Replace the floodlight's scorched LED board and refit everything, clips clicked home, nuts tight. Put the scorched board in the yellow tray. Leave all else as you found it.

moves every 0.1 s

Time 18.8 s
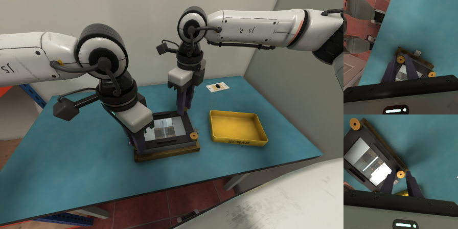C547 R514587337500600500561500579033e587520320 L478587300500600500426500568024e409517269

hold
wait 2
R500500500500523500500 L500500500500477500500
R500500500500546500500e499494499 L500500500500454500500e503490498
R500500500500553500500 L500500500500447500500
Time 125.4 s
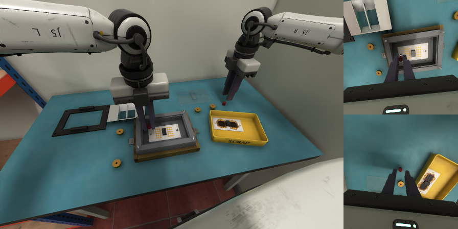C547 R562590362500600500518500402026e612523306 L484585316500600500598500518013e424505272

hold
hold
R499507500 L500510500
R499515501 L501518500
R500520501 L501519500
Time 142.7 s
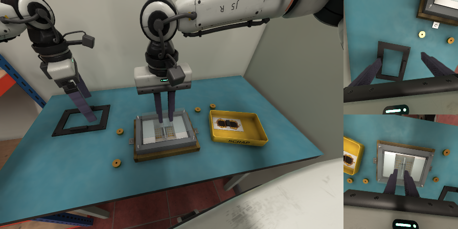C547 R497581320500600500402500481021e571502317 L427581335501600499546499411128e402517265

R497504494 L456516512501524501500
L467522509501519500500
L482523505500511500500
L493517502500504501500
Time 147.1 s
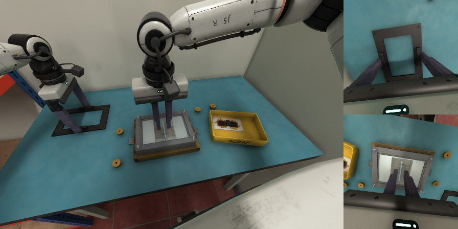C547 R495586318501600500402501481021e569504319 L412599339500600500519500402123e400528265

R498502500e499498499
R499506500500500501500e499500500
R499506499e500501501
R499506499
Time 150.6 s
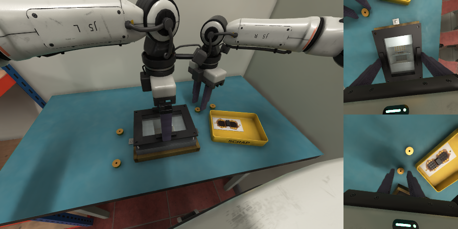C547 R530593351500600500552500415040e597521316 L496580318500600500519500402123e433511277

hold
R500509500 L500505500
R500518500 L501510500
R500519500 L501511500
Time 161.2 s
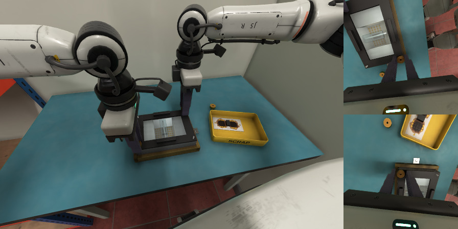C547 R514586337500600500520500402033e587515319 L478586300500600500498500400023e410512268

R500501500499445500500 L501501500499555500500
R500500500499446500500 L500500500499555500500
R500500501500446500500e500504501 L500500500499555500500
R500500500500446500500 L500500500499554500500
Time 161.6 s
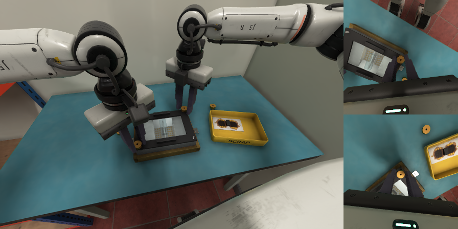C547 R514586337500600500586500449033e587517319 L478586300500600500424500434023e409516269

R500500500500446500500 L501500500499554500500
R500500500500446500500 L501500500500555500500e500507502
R500500500500445500500 L500500500500555500500
R500500500500445500500e499503501 L500500500500554500500
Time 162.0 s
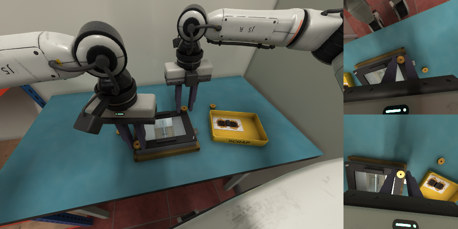C547 R514586337500600500596500529033e587520320 L478586300500600500401500511023e409520270

R500500500500446500500 L500500500500554500500
R500500500500450500481 L500500500500551500510
R500501500500467500500 L500500500500533500500
R500500500500489500500 L500500500500511500500
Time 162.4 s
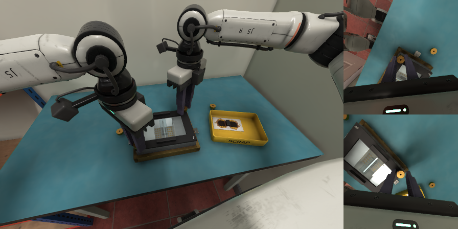C547 R514586337500600500563500578033e587522320 L478586300500600500424500565027e408523270

R500500500500519500500e500495499 L500500500500482500500
R500500500500543500500 L500500500500457500500e502491499
R500500500500552500500 L500500500500447500500
R500500500500554500500 L500500500500446500500
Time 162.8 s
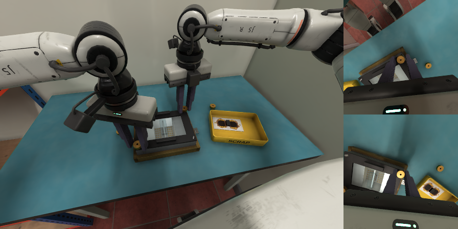C547 R514586337500600500596500527023e587520320 L478586300500600500400500509033e409520270

R500500500500555500500 L500500500500445500500
R500500500500555500500e499493499 L500500500500445500500e501490498
R500500500500554500500 L500500500500446500500
R500500500500554500500 L500500500500446500500
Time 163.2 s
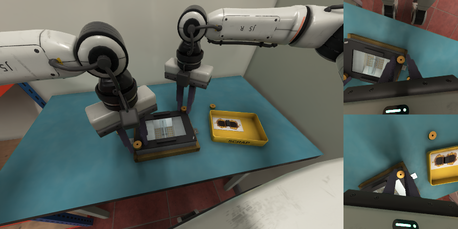C547 R514586337500600500585500447023e587518319 L478586300499600500426500433033e409517269

R500500500500554500500e498494499 L500500500500446500500
R500500500500554500500 L500500500500446499500
R500500500500555500500 L500500500500446499500e501488496
R500500500500555500500 L500500500500445500500
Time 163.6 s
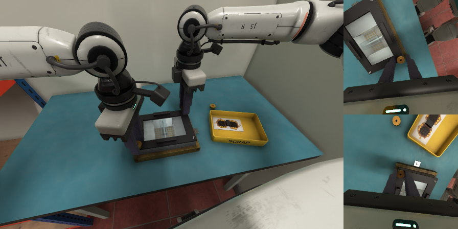C547 R514586337500600500528500404023e587516319 L478586300500600500489500401033e410513268

R500500500500554500500e498492498 L500499500500445501500
R499500500500554500500 L500500500500446500500
R500500500500555500500 L500500500500446500500
R500500500500555500500 L500500500500446500500
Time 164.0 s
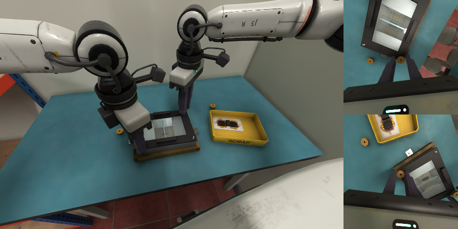C547 R514586337500600500440500420023e586513318 L478586300500600499573500432033e411508267

R500500500500554500500e498492498 L500500500500446500500
R500500500500554500500 L500500500501446500500e505484495
R500500501500554500500 L500500500500446500500
R500500501500554500500 L500500500500446500500
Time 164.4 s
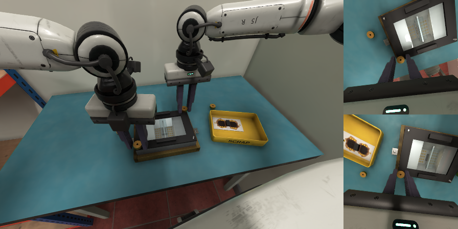C547 R514586337500600500401500490023e585510317 L478586300500600500600500508033e413502265

R500500501500555500500 L500500500500445500500
R500500501500555500500e498491497 L501500500500445500500
R500500501500554500500 L500500500500446500500e511483494
R500500501500554500500 L500500500500446501500
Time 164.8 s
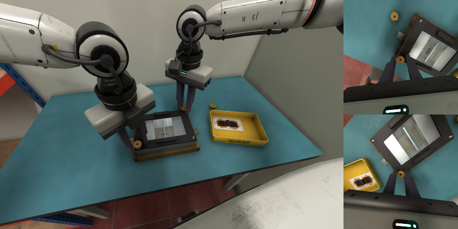C547 R514586337500600500425500566023e585506316 L478586300500600500562500579033e416495263

R500500501500555500500 L500500500500446500500
R500500501500551500510 L500500500500449500481
R500500500500533500500 L499500500500467500500
R500500500500514500500 L500500500500486500500
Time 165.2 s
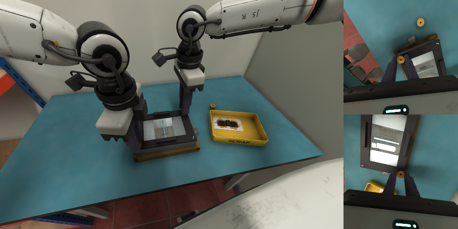C547 R514586337500600500475500597023e584504315 L478586300500600500507500600024e421489260

R500500500500504500500 L500500500
R500500500500501500500
hold
hold
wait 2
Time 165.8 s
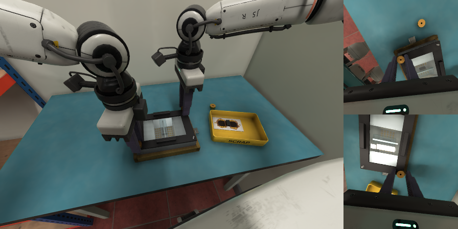C547 R514586337500600500479500598033e584504315 L478586300500600500504500600023e421489260

R500500500500477500500e500500500 L500500500500523500500
R500500500500454500500 L500500500500546500500
R500500500500446500500 L500500500499553500500
R500500500500446500500 L500500500499554500500
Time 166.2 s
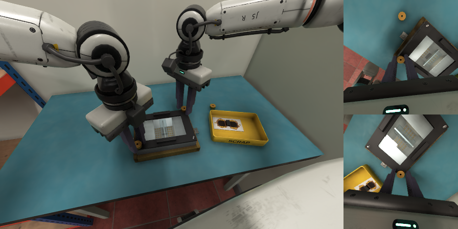C547 R514586337500600500424500565033e584506316 L478586300500600500564500577023e417494262

R500500500500446500500 L500500500500554500500
R500501500500446500500e502506502 L500500500500554499500
R501500500500446500500 L500500500500554500500
R500500500500445500500 L500500500500555500500e495512504
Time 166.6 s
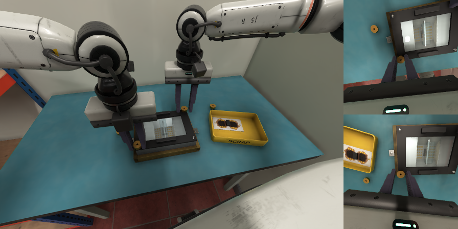C547 R514586337500600500401500488033e585509317 L478586300500600500600500506023e413501265

R500500500500445500500 L500500500500555500500
R500500500500446500500 L500500500500554500500
R500500500500446501500e502505501 L500500500499554500500
R500500500500446500500 L501500500499554500500
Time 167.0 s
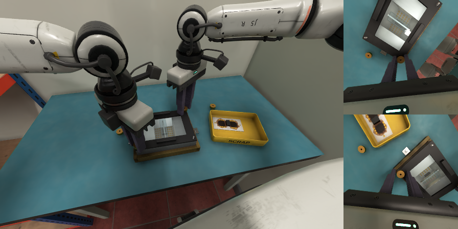C547 R514586337500600500442500419033e586512318 L478586300500600500572500430023e411507267

R500500500500446500500 L501500500500554500500
R500501500499446500500 L501500500500555499500e497509502
R500500500500446500500 L501500500500555499500
R500499500500445500500e500503501 L501500500500554500500
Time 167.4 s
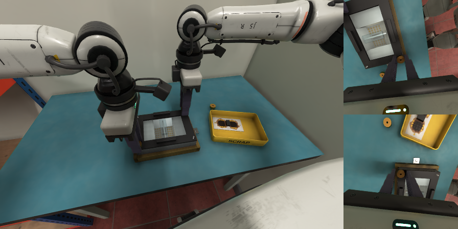C547 R514586337500600500520500402033e586516319 L478586300500600500497500400023e410511268

R500500500500445500500 L501500500500554500500
R500500500500446500500 L501500500499554500500
R500501500500446500500 L501500500499555500500
R500501500500446500500e499503501 L501500500499555499500
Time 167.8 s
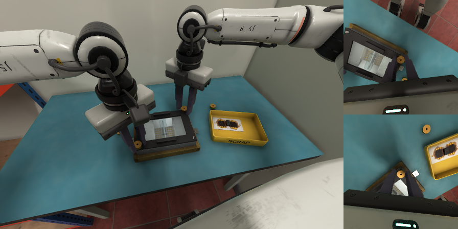C547 R514586337500600500580500440033e587518319 L478586300499600500432500427023e409516269

R500500500500446500500 L500500500499554499500
R500499500500445500500 L500500500500554500500e499506501
R501500500500445500500 L500500500500554500500
R501500500500446500500 L500500500500554500500
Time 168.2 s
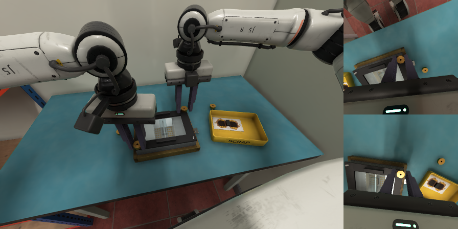C547 R514586337500600500598500519033e587520320 L478586300500600500400500501023e409520270

R500500500500446499500e499503501 L500500500500555500500
R500500500500449499481 L500500500500551500510
R500500500500467500500 L500500500500533500500
R500500500500490500500 L500500500500511500500
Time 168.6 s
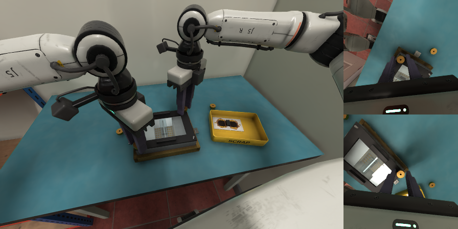C547 R514586337500600500564500577033e587521320 L478586300500600500423500564033e409523270

R500500500500519500500 L500500500500482500500
R500500500500542500500e500495499 L500501500500457500500e499492498
R500500500500552500500 L500500500500447500500
R500500500500554500500 L500499500500446500500
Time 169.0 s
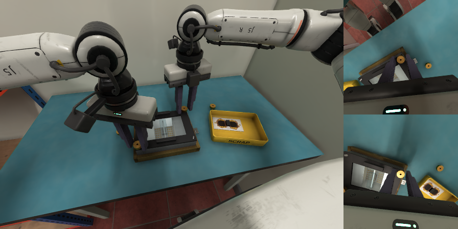C547 R514586337500600500596500526033e587520320 L478586300500600500400500509033e409521270

R500501500500555500500e499494499 L500500500500445500500
R499500500500555500500 L500500500500445500500
R500500500500554500500 L500500500500446500500
R500500500500554500500 L500500500500446500500e501489497
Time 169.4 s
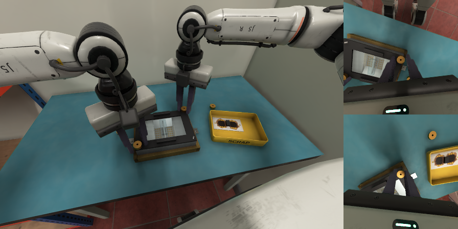C547 R514586337500600500585500447023e587518319 L478586300500600500426500433033e409518269

R500500500500554500500 L500500500500446500500
R500500500500554500500e500493498 L501500500500446500500
R500500500500554500500 L500500500500446500500
R500500500500555500500 L500500500500445500500
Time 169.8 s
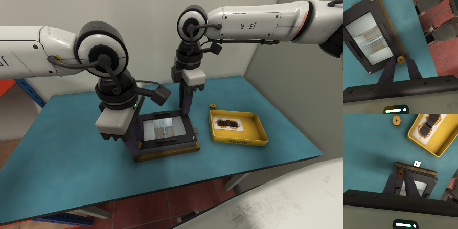C547 R514586337500600500518500402023e586516319 L478586300500600499499499400033e410513268

R500500500500555500500e499492498 L500500500501445500500
R500500500500554500500 L500500500501446500500
R500500500500554500500 L500500500500446500500e503486496
R500500500500555500500 L500500500500446500500
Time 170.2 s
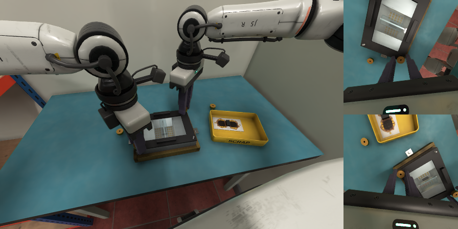C547 R514586337500600500449500414023e586513318 L478586300500600500566500425033e411508267

R500500500500555500500 L500500500500446500500
R500500500500554500500 L500500500500446500500
R500500500500554500500e498490497 L500500500500446500500
R500500500500554500500 L500500500500446500500
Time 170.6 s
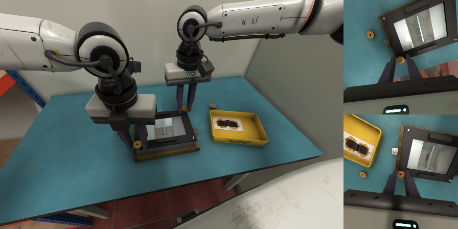C547 R514586337500600500400500490023e586510317 L478586300500600500600500508033e413503266

R500500500500554500500 L500500500500445500500e507484494
R500500500500555500500 L500500500500445500500
R500500500500555500500 L500499500500446500500
R500500500500554500500 L500500500500446500500
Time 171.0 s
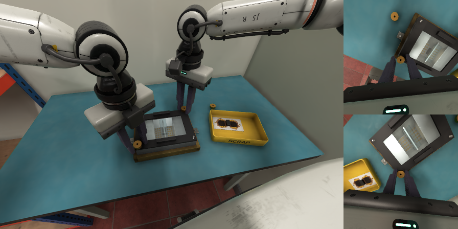C547 R514586337500600500425500567023e585507316 L478586300500600500562500579033e416496263

R500500500500554500500e496490497 L500500500500446501500
R500500500500551500510 L500500499500449501481
R500500500500534500500 L500500500500467500500
R500500500500514500500 L500500500500486500500
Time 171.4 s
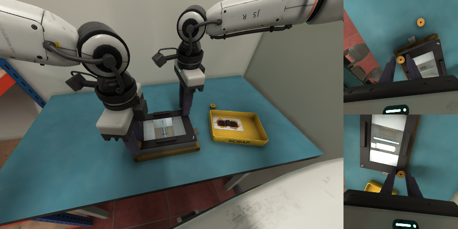C547 R514586337500600500475500597031e584504315 L478586300500600500507500600033e420490261

R500500500500504500500 L500500500500496500500
hold
hold
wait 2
R500500500500477500500 L500500500500523500500
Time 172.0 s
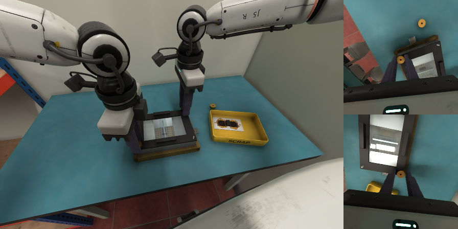C547 R514586337500600500479500598033e584504315 L478586300500600500504500600024e420490261

R500500500500454500500 L500500500500546500500
R500500501500446500500 L500500500500554499500
R500500500500446500500e501507503 L500500500500554499500
R500500500500446500500 L500500500500554500500
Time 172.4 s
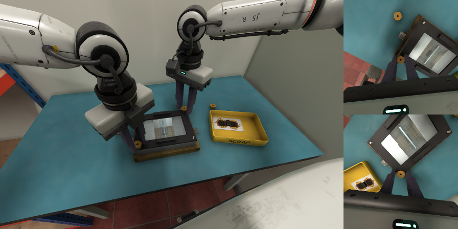C547 R514586337500600500418500557033e585507316 L478586300500600500571500570024e415497263

R500500500500445500500 L500500500500554500500
R500500500500445500500e500506502 L500500500500554500500e494512504
R500500500500446500500 L500500500500554500500
R500500500500446500500 L500500500500555500500
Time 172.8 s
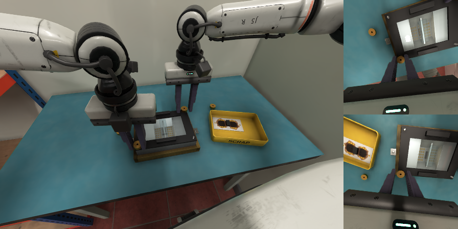C547 R514586337500600500403500478033e586510317 L478586300500600500600500495024e413503265

R500501500500446500500 L500500500499555500500
R500500500500446500500e501505501 L500500500499554500500
R500500500500446500500 L500500500500554500500e497510503
R500500500500446500500 L500500500500554499500
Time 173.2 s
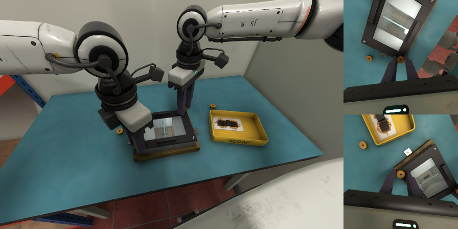C547 R514586337500600500450500413033e586513318 L478586300500600500564500423024e411509267

R500500500500445500500 L500500500500554500500
R500500500500445500500 L500500500500555500500
R500500500500446500500e500504501 L500500500500555500500
R500500500500446500500 L500500500500554500500
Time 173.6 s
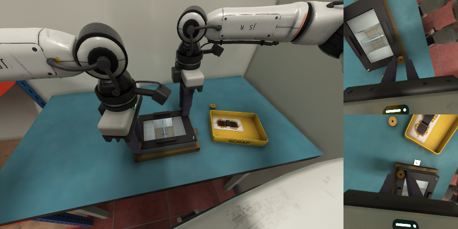C547 R514586337500600500530500405033e586516319 L478586300500600500487500401024e409514268

R500500500500446500500 L500500500500554500500e500507502
R500500499499446500500 L500500500500554500500
R500500500500445500500 L500500500499554500500
R500500501500445500500e500503501 L500500500499555500500
